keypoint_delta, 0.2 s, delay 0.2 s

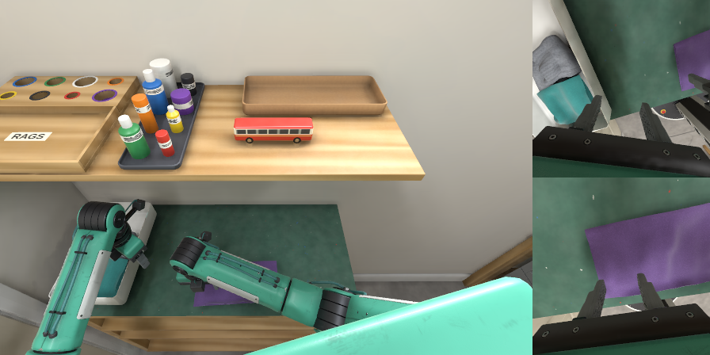R -183 805 273, 3 100 0, 100 -3 2, 49. L -372 701 315, -1 100 -1, 87 1 -50, 60. Base. Camera 1690, 0 75 66, 100 0 0

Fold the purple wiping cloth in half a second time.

R474528508502501500502500499 L497501500500500501500500501
